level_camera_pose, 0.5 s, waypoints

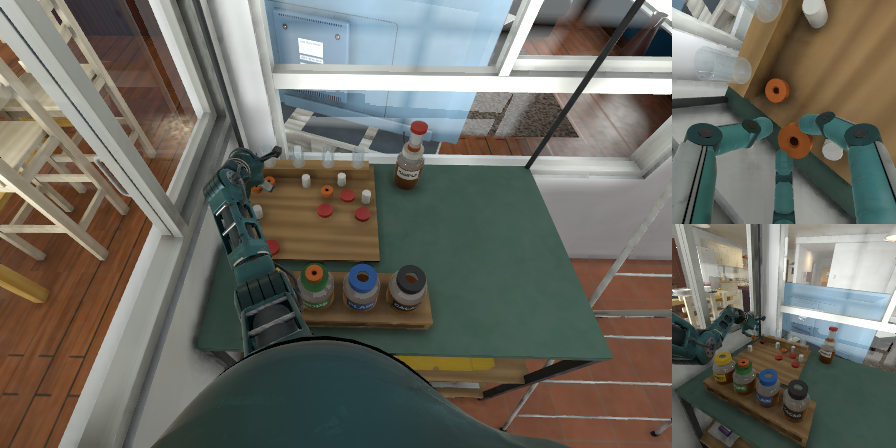R -219 659 604, 2 87 49, -3 49 -87, 32, tips 0 -22 150, 22 13 152, -23 13 152. Base. Head -8 55. Camera 761, 0 82 57, 100 0 0
R445665401502587549497549413032t500500500i500500500m500500500 B500500500 E500500

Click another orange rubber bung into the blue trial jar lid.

R460645382517588545471548417018i492495497m508495497 E501500
